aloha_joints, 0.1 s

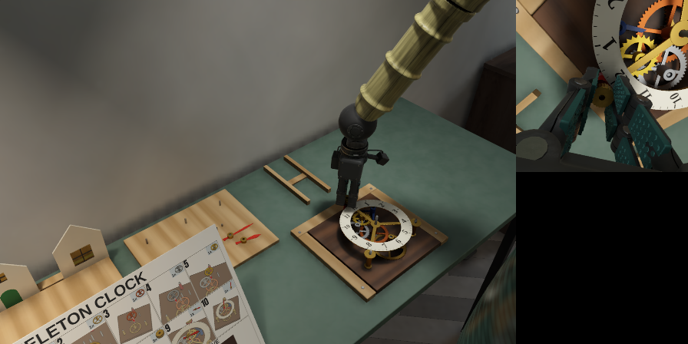R joints 120 23 12 105 -57 -27 1, 701 -290 84, 0 1 -100, -62 78 1, 20. Torso joints 827. Base. Camera 80 381 918, 65 -41 -64, -56 -83 -3
[2.098, 0.407, 0.218, 1.829, -0.989, -0.464, 0.022, 0.18, 0.827, 0.000, 0.000, 0.000]

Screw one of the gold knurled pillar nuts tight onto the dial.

[2.116, 0.336, 0.152, 1.831, -0.845, -0.409, 0.384, 0.12, 0.826, 0.000, 0.000, 0.000]
